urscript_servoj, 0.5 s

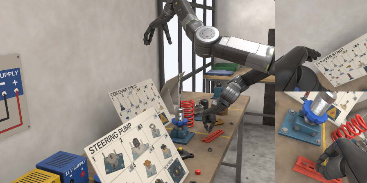R joints 56 15 -88 112 21 -110 108, 377 -12 55, 0 0 -100, 93 -36 0, 0, tips 15 40 124, 17 53 126, 6 44 64, -10 41 57, -21 41 52. L joints 105 3 -50 51 46 -101 35, 614 48 502, 0 0 -100, -100 0 0, 96, tips 15 12 123, 21 -106 124, 4 -106 125, -13 -107 122, -28 -104 102. Torso joints 320. Base. Camera 78 1254 567, 47 -85 -23, -88 -48 -5
servoj([0.9798, 0.2651, -1.5394, 1.9509, 0.3599, -1.9122, 1.8829]) # right
rq_move(255) # right
set_thumb([0.015, 0.040, 0.124]) # right
set_index([0.017, 0.053, 0.126]) # right
set_middle([0.006, 0.044, 0.064]) # right
set_ring([-0.010, 0.041, 0.057]) # right
set_little([-0.021, 0.041, 0.052]) # right
servoj([1.8288, 0.0453, -0.8696, 0.8869, 0.8107, -1.7689, 0.6120]) # left
rq_move(0) # left
set_thumb([0.015, 0.012, 0.123]) # left
set_index([0.021, -0.106, 0.124]) # left
set_middle([0.004, -0.106, 0.125]) # left
set_ring([-0.013, -0.107, 0.122]) # left
set_little([-0.028, -0.104, 0.102]) # left
set_torso([0.320])
set_base([0.000, 0.000, 0.0000])

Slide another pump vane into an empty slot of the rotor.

servoj([1.1395, 0.4541, -1.3777, 2.1379, 0.5712, -1.8493, 1.6566]) # right
rq_move(254) # right
set_thumb([0.017, 0.050, 0.121]) # right
set_index([0.019, 0.042, 0.122]) # right
set_middle([0.006, 0.045, 0.062]) # right
set_ring([-0.010, 0.043, 0.055]) # right
set_little([-0.021, 0.041, 0.051]) # right
servoj([1.8303, 0.0445, -0.8694, 0.8855, 0.8108, -1.7692, 0.6115]) # left
set_base([0.000, 0.000, -0.0003])
